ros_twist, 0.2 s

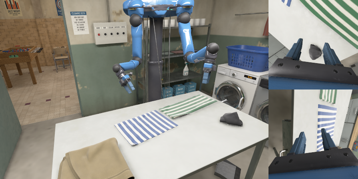R 452 -283 977, 50 50 -71, 50 50 71, 46. L 613 234 1089, 21 -16 -97, -77 58 -26, 60. Base. Camera 1610 -283 1476, -92 2 -39, 4 100 -3

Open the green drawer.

right_twist: {linear: {x: 0.000, y: 0.000, z: 0.000}, angular: {x: 0.00, y: 0.00, z: 0.00}}
right_gripper: {position: 0.046}
left_twist: {linear: {x: -0.003, y: 0.000, z: 0.002}, angular: {x: 0.00, y: 0.00, z: 0.00}}
left_gripper: {position: 0.060}
cmd_vel: {linear: {x: 0.155, y: -0.110}, angular: {z: -0.53}}
